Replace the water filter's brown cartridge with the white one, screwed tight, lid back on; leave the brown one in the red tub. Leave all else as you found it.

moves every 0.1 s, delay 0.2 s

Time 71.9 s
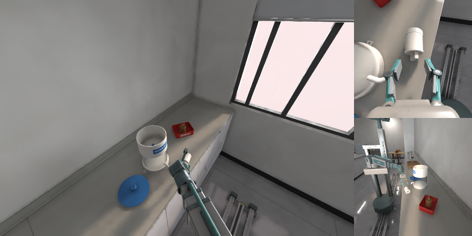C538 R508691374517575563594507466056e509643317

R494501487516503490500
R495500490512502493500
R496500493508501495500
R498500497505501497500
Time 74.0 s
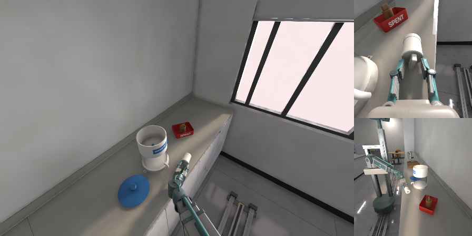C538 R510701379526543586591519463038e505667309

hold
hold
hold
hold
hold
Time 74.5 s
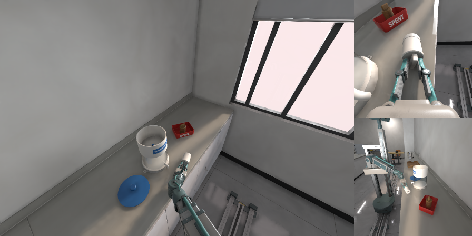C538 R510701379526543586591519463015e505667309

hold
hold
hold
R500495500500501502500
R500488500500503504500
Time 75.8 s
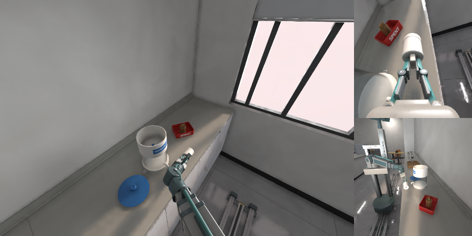C538 R510681379532553578574538444011e503648311

R500457500499515517500
R500457499498515516500
R500457499498515516500
R500457500498515517500
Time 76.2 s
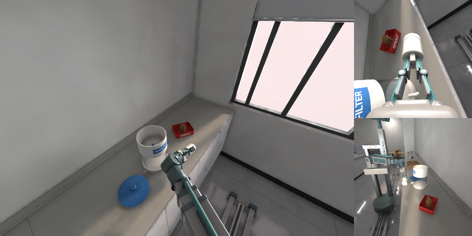C538 R510666378533562571553550431011e502632315

R500457500498515517500
R500456500498515517500
R500456500498515517500
R500456500498515517500
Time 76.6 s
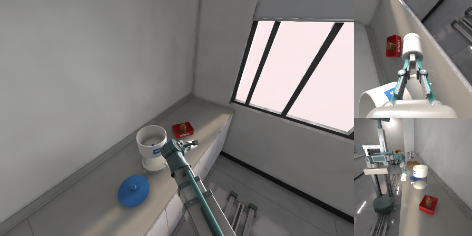C538 R510651378532571563529556422011e502615319

R500457499498515517500
R500457500498515516500
R498458500498515516500
R496460501498515517500
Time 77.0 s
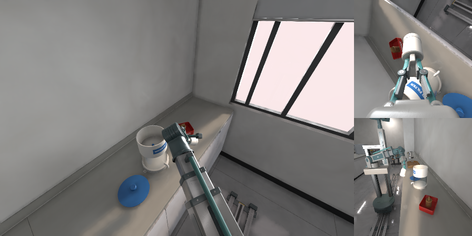C538 R510635378527579555502557418011e504599324

R492464502498515517500
R488468503498515517500
R482473505498515517500
R477478506498515517500
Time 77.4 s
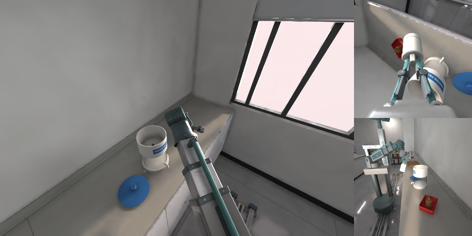C538 R508622378519585549476552418011e506584328

R471483508498515517500
R466488509497515517500
R461493511497515517500
R457496512498515517500
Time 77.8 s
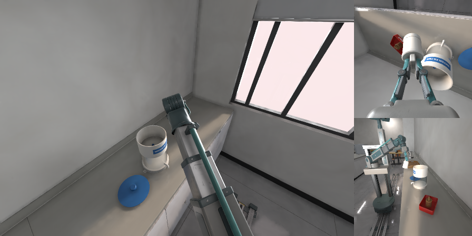C538 R500615381510590544452542423011e503575333

R454498512498515517500
R453499512498515518500
R453500513498515518500
R453500513498514518500
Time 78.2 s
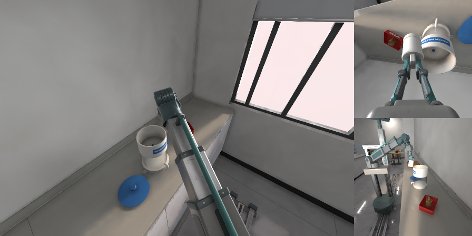C538 R485613384499592540431528433011e496571340

R453502513498514517500
R455507512498514517500
R464521510498512514500
R474536507498508510500
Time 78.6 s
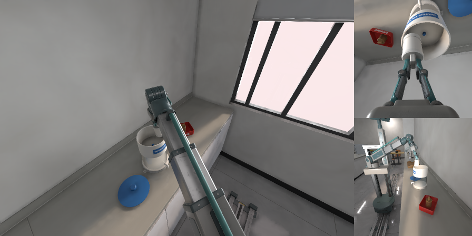C538 R469614389487591539416511446011e488571345

R486546504
R494548501
R499539500
R500528499
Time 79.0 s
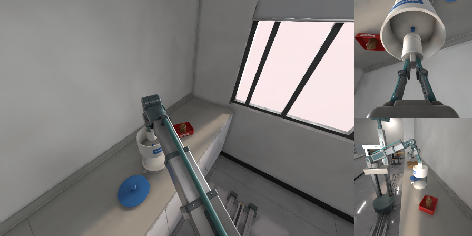C538 R460626392480590538411500454011e482580348

R501515500
hold
hold
hold
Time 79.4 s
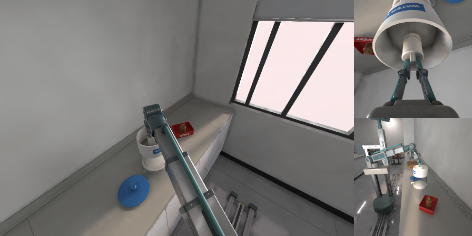C538 R460635391480590538411500454011e482590348

R500504500
R499508500499501501500
R499511500
R500511501
R500510500
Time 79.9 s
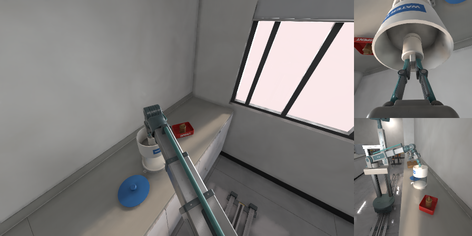C538 R460637392480590538411499454011e482591348

R500509500
hold
hold
hold
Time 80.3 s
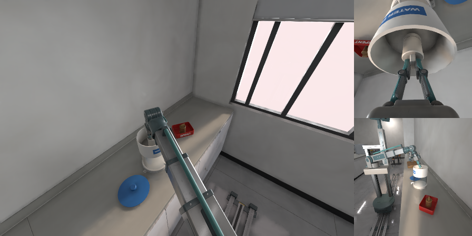C538 R460641392479590538411499455011e482595348

R500501500500499500514
hold
hold
hold
hold
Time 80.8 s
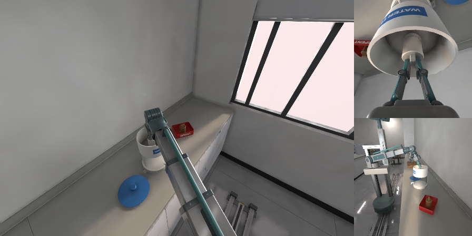C538 R460641392479590538411499454011e483595348

R500501500
hold
hold
R500500500499501500500
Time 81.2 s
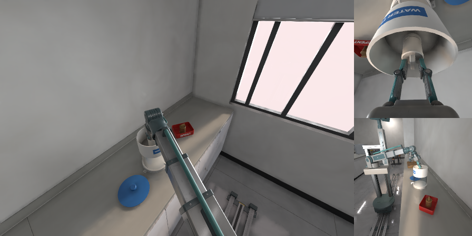C538 R460641392479590538411499454025e483595348

R500500500497501499500
R500500500494500496500
R500500501489500494500
R500501501485500492500
R500501501482500490500
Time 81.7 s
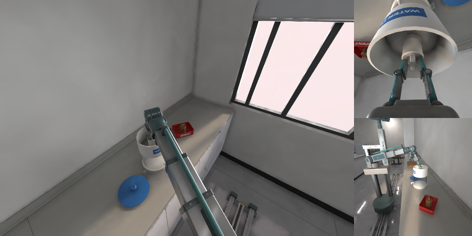C538 R460641392481592535411499455025e482595350

R500502500481500489500
R499503500481500490500
R499503500484500492500
R500503500488500494500
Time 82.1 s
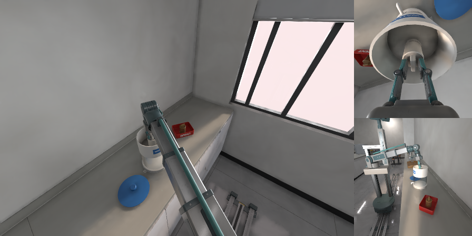C538 R460642392491598517411500455025e476591360

R500502500493500496500
hold
hold
hold
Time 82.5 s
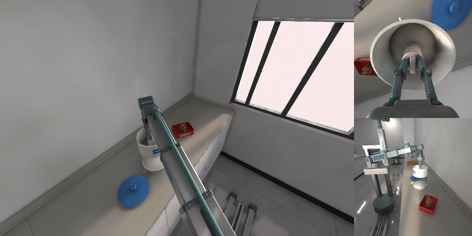C538 R460643392499600501411500455025e471591369

R500501500499500500475
hold
hold
hold
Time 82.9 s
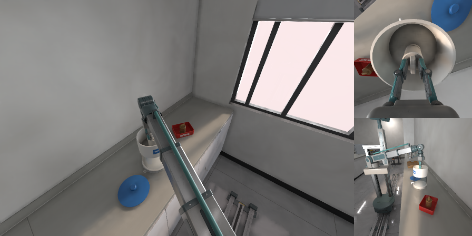C538 R460643392500600500411500455025e471591370

hold
hold
R500501500500506500500
R500501500501517500500
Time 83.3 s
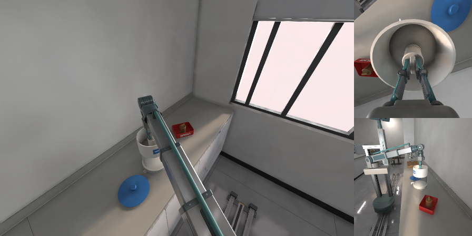C538 R460643392500600499411499455011e471591370

R500501500501533500500
R500501500500549500500
R500501500500561500500
R500501500501566500500
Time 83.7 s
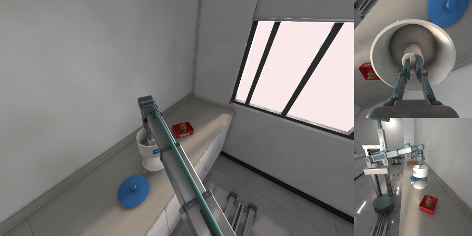C538 R460643392500600499404500471011e471591370

R500501500501568500500
R500501500501568500500
R500501500501569500500
R501501500501569500500
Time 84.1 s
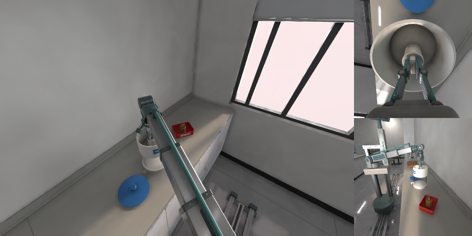C538 R460643392500600499410500543011e471591370

R501501500501569500500
R501501500501568500500
R501501499501568500500
R501501499500568500500
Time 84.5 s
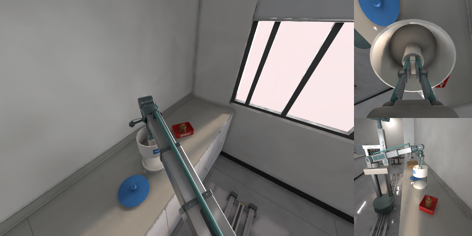C538 R460643392499600500470500595011e471591370

R501501499500564500500
R501501499500555500500
R501501499500542500500
R501501499500529500500
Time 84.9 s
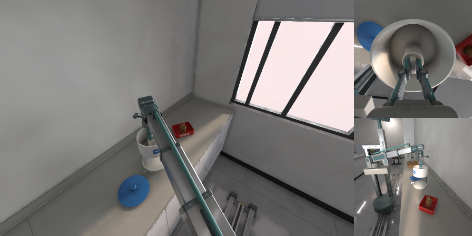C538 R460643392500600500547500588011e471591370

R501501499500518500540
hold
hold
hold
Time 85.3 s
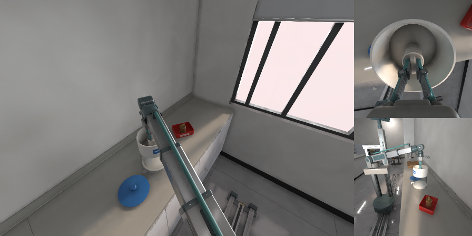C538 R460643392500600500578500562012e471591370

hold
hold
hold
hold
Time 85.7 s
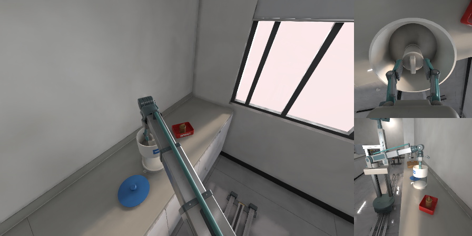C538 R460643392500600500580500560051e471592370

R500499500500494500500
R500499500500483500500
R500500500500467500500
R500500500500450500500
R500500500500438500500
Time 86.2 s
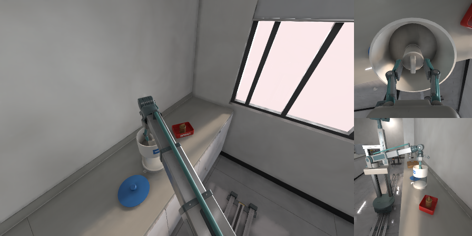C538 R460643392500600500576500565051e471591370

R500500500500433500500
R500500500500431500500
R500500500500430500500
R500500500500430499500
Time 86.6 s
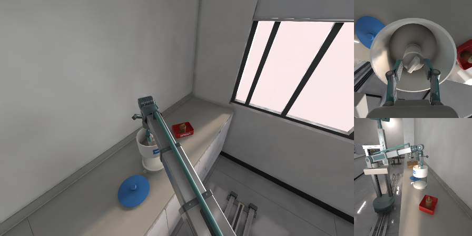C538 R460643392499600500520500598051e471591370

R500500500500430499500
R500500500500430500500
R500500500500430500500
R500500500500430500500
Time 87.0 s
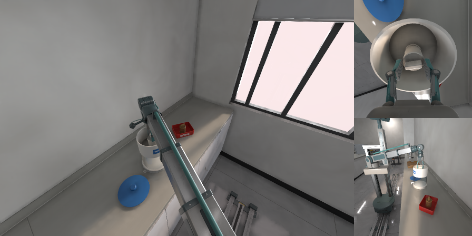C538 R460643392500600500441500581051e471591370

R500500500500430499500
R500500500500430499500
R500500500500430499500
R500500500499430500500
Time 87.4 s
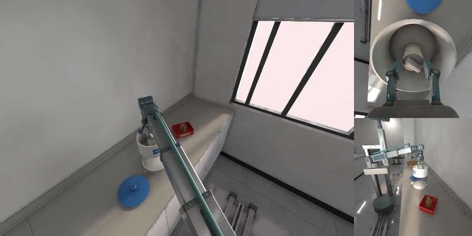C538 R460643392500600500401500511051e471591370

R500500500499430500500
R500500500500430500500
R500500500500430500500
R500500500500430500500
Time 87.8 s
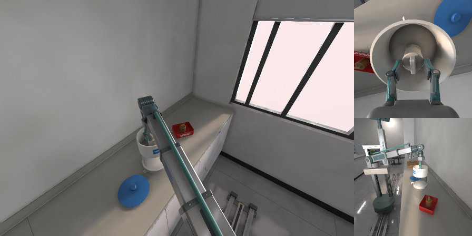C538 R460643392500600499425500434051e471591370

R500500500500430499500
R500500500500430499500
R500500500500430500500
R500500500500430500500
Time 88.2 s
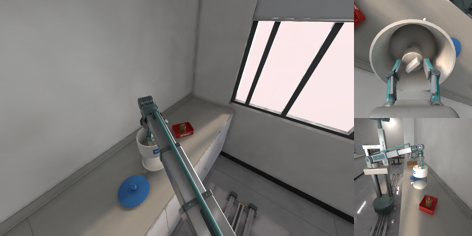C538 R460643392500600500499500400051e471591370

R500500500500430500500
R500500500500430500500
R500500500500430499500
R500500500500435500500
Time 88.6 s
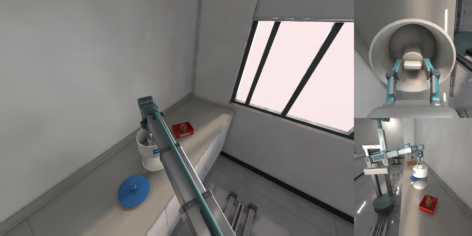C538 R460643392500600500573500432051e471591370

R500500500500445500500
R500500500500458500500
R500500500500470500500
R500500500500482500500
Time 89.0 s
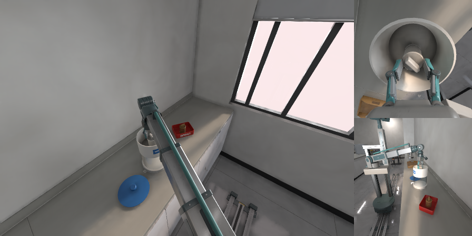C538 R460643392500600500600500502051e471591370

R500500500500491500500
hold
hold
R500500500500500500460
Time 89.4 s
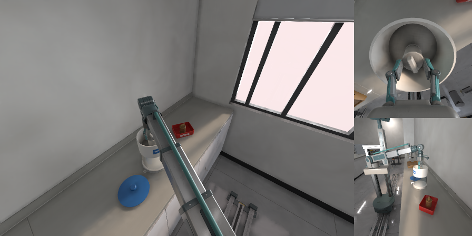C538 R460643392500600500596500530051e471591370

R500500500500500500460
R500500500500500500460
hold
R500500500500500500460
R500501500500500500467
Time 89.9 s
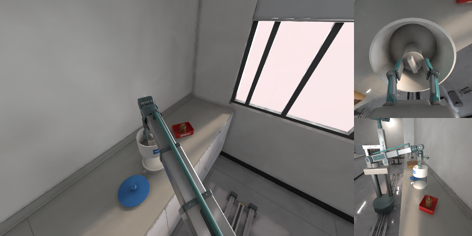C538 R460643392500600500595500530044e471591370

hold
hold
hold
hold
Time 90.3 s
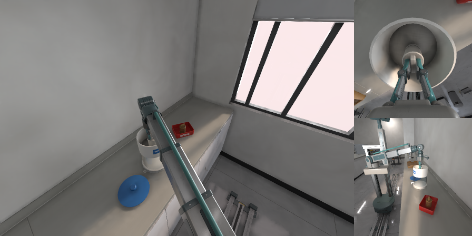C538 R460643392500600500595500530012e471591370

hold
hold
R500501500500512500500
R500501500500525500500
R500501500500543500500
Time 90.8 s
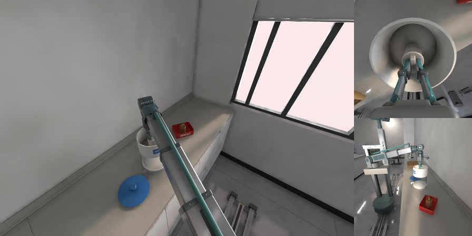C538 R460643392500600500595500530011e471591370

R500501500500557500500
R500501500500566500500
R500501500500569500500
R501501500500570500500
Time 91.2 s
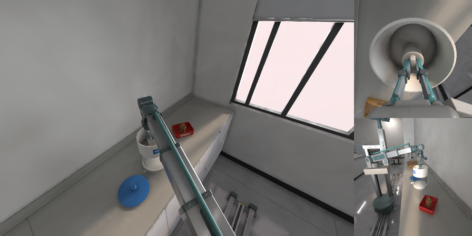C538 R460643392500600500598500478011e471591370

R501501500500570500500
R501501500500570500500
R501501500500570500500
R501501500500570500500
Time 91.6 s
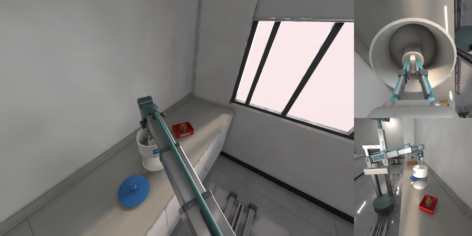C538 R460643392501600500550500413011e471591370

R501501499501570500500
R501501499501570500500
R501501499501570500500
R501501499500570501500
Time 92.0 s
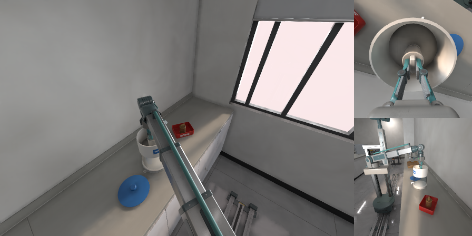C538 R460643392500600499470500405011e470591370

R501501499500570501500
R501501499501570501500
R501501498501570500500
R501501498501570500500
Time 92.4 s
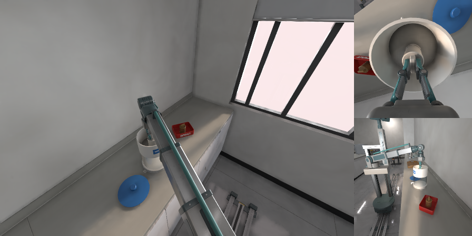C538 R460643392500600499409500458011e471592370

R500501498501570500500
R500501498501570500500
R500501498501570500500
R500501499501570500500
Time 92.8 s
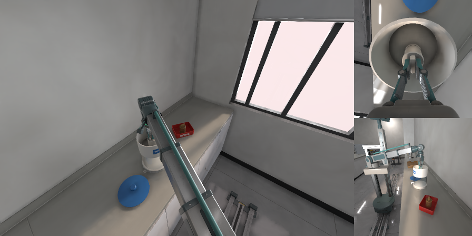C538 R460643392500600499408500539011e471592370

R500501499501570500500
R500501499501570500500
R499501499501570500500
R499501499501570500500
